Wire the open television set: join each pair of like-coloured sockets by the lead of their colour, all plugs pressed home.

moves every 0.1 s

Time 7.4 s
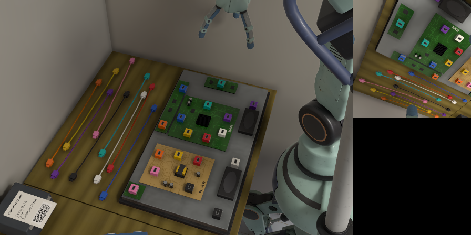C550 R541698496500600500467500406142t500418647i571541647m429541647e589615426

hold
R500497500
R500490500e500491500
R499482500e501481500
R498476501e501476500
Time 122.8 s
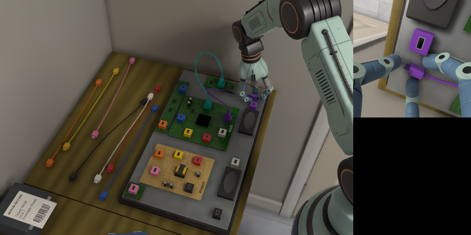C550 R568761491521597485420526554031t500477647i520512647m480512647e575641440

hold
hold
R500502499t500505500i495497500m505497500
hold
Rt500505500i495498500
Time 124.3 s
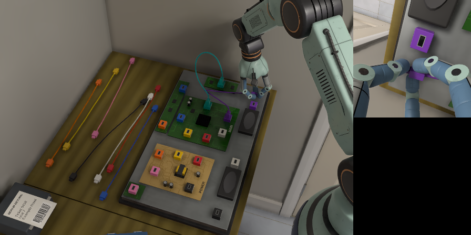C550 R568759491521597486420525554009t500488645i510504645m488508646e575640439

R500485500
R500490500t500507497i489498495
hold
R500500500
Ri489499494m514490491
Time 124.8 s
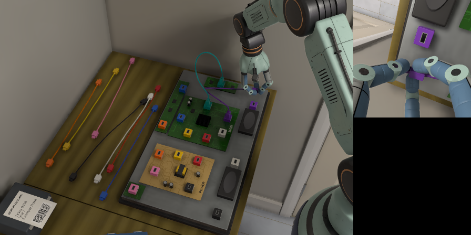C550 R568754491521597485420525554009t500488645i510504645m488507646e575637437

R500497500
R500482500
R500464500i489500495m513490492
R500452499
R499446499500498500500
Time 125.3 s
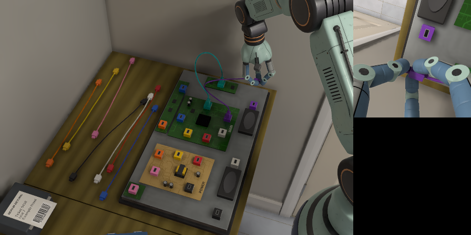C550 R568741491521597486420525554009t500488645i509505645m487507646e577630432

R497446498499491502500
R495450496498484504500
R491456491498478506500
R486460486498473507500
R479467480498471507500
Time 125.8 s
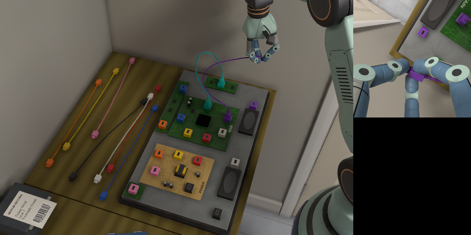C550 R564714488516598490405518524009t500488645i509505645m487507646e581617419

R473475476498471506500i490500496m514490491
R467485475499471506500
R463493475499471506500
R461499478500471505500
R459504482500471505500
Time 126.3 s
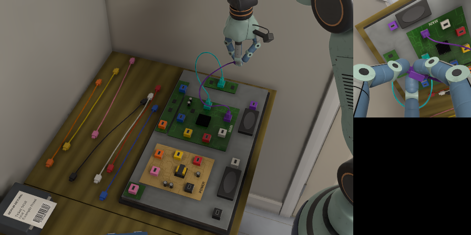C550 R545707474510599496405508469009t500488645i509505645m487507646e578610406

R459510486501471505500
R458514489501471505500
R458515492502471504500
R458517494502471504500i490501496
R460519496503471504500
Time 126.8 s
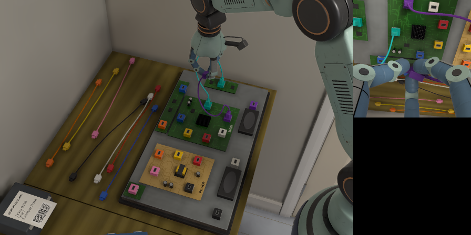C550 R522714468503600502435503424009t500488645i509505645m487507646e569613406

R460521498503471503500
R460523500504471503500
R461524503505471503500
R463525505505470502500t499506497i491501497m515489490
R464526507505471502500
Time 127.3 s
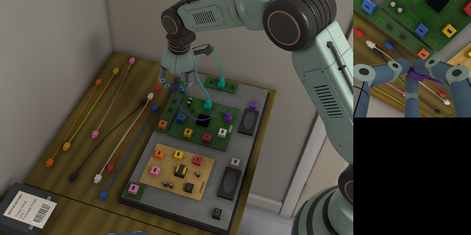C550 R501727469496600509486508401009t500488645i509506645m487507646e558623409

R464527509506471501500
R466528511506471501500
R467529513507471501500
R469530515507471501500
R470530515508472500500
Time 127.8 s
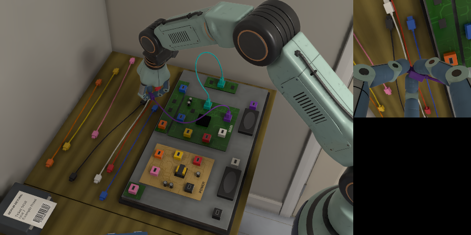C550 R482742475488598515539519410009t500488645i509506645m487507646e546638415

R469532515508473499500
R469535515506482500500
R471539515503491500500
R481538511
R491532506501499501500
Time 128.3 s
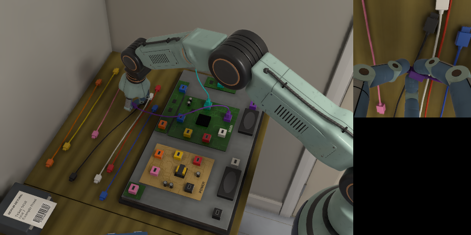C550 R466762482485597519564524427009t500488645i509506645m487507646e536661421

R497519503
hold
Rt499506497m516489489
hold
hold
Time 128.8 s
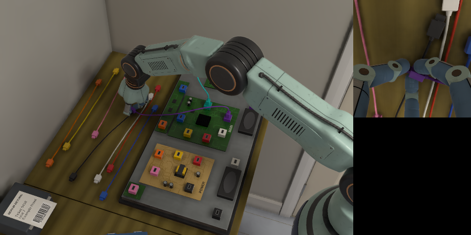C550 R466767482484597520564526428009t500488645i509506645m487507646e536664422

R500503500
R500505500
R500504500
hold
hold
Rt499505498i494500497m512492492
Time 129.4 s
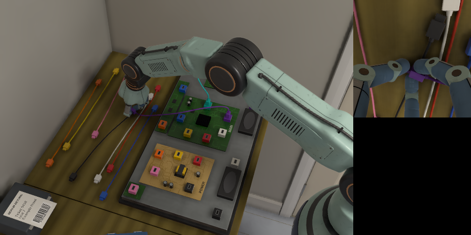C550 R466768482484597520564526428009t500488645i509506646m487507646e535665422

Rt500502499i498500499m504497498
Rt500499500i501501500m499500500
Rt500497500i503502500m497501500
Rt500495500i504503500m496502500
Rt500491501i510506501m493504500
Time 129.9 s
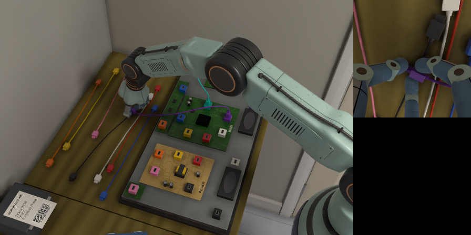C550 R466768482484597520564526428016t500485646i512507645m484508646e535665422

Ri508505501m495503500
hold
Rt500498500
hold
hold
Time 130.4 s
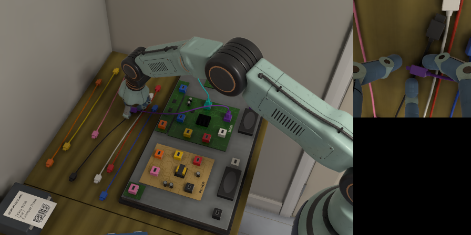C550 R466768482484597520564526427031t500477646i520512646m479511646e535665422

hold
hold
hold
R500499500
R500496500
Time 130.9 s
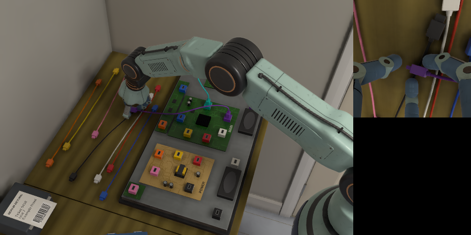C550 R466768482484597520564526427031t500477646i520512646m479511646e535665422

R500492500
R500488500
R500486500
R500491500
hold
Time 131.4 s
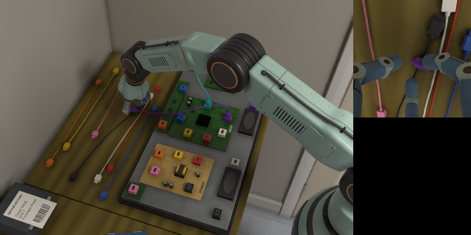C550 R466763482483597520564526428031t500477646i520512646m479511646e536662421

R500500500
hold
hold
hold
hold
